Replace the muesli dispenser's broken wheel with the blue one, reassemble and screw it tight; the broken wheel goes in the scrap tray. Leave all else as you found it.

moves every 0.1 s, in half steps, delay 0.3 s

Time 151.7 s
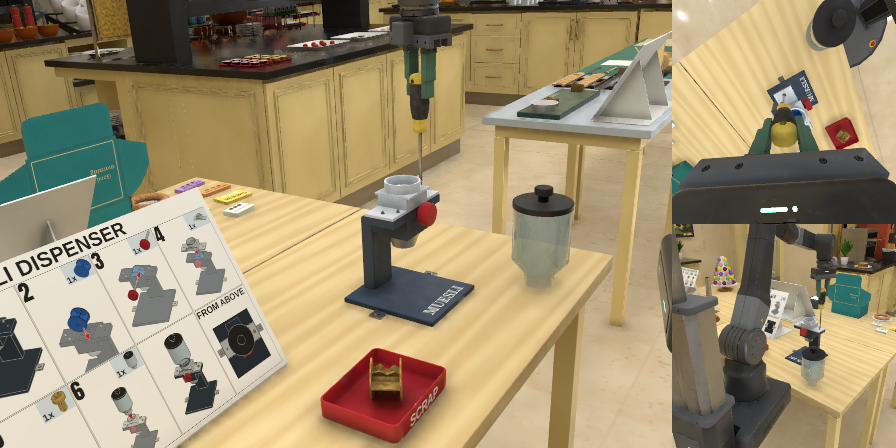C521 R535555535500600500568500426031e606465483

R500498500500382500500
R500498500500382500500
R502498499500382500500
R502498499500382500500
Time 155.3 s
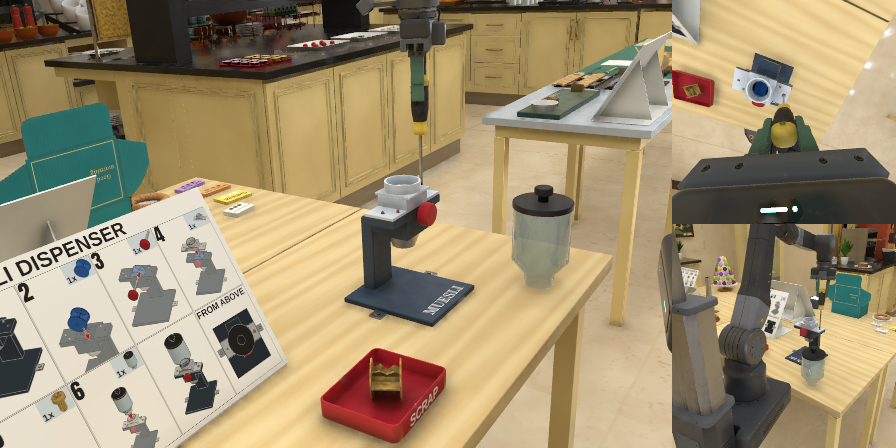C521 R535555535500600500535500594031e605465484

R501504502498582501500
R502504499500580500500
R502504499501580502500
R502504499501580502500
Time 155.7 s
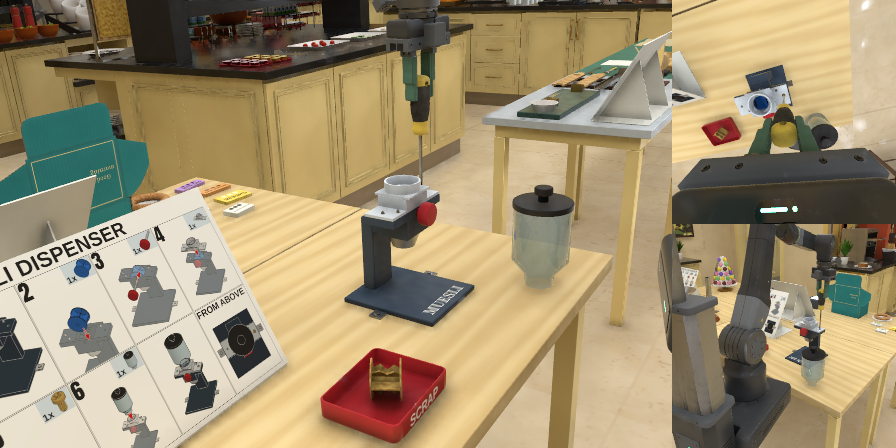C521 R535555536500600500582500557031e605465484

R503504501501582502500
R502504499501582502500
R502504499501582502500
R502504499500584500500
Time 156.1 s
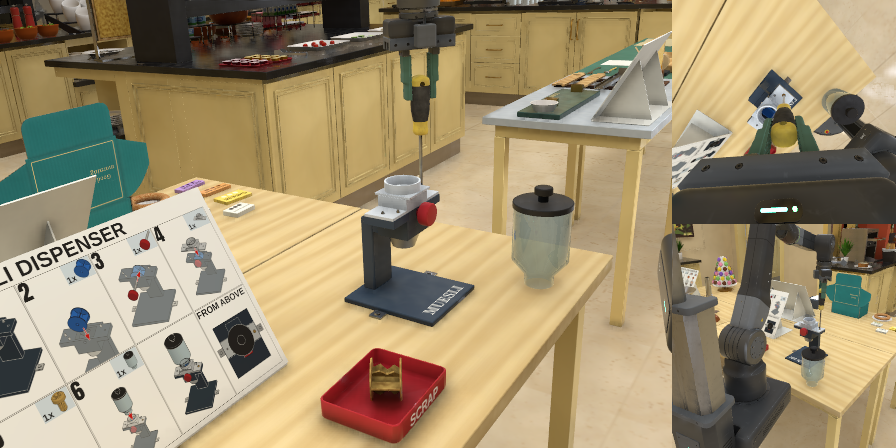C521 R536555535500600500600500503031e605465484

R503504501500580500500
R503504501501562502500
R503504501501544502500
R502504499500536500500
